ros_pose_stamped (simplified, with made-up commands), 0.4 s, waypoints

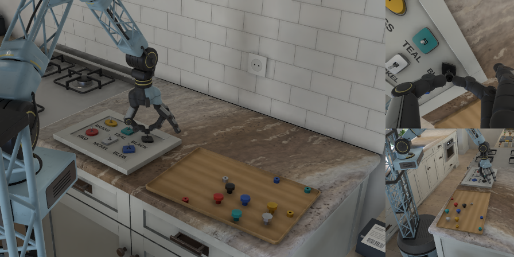R 760 -78 974, 2 -5 -100, 50 -86 5, 11, tips 0 -19 158, 30 105 171, 0 15 160, -30 105 171. Camera -864 -718 1913, 85 25 -47, 29 -96 2
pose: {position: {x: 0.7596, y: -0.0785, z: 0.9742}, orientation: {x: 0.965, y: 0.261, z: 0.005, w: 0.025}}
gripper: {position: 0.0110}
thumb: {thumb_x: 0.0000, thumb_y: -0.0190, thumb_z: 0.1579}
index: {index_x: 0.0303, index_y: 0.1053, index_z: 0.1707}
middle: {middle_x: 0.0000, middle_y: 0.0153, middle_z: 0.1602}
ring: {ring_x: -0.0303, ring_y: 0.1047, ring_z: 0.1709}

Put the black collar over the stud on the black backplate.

pose: {position: {x: 0.7596, y: -0.0784, z: 0.9603}, orientation: {x: 0.965, y: 0.261, z: 0.005, w: 0.025}}
gripper: {position: 0.0000}
thumb: {thumb_x: 0.0000, thumb_y: -0.0167, thumb_z: 0.1576}
index: {index_x: 0.0303, index_y: 0.1054, index_z: 0.1706}
middle: {middle_x: 0.0000, middle_y: 0.0123, middle_z: 0.1585}
ring: {ring_x: -0.0303, ring_y: 0.1048, ring_z: 0.1708}
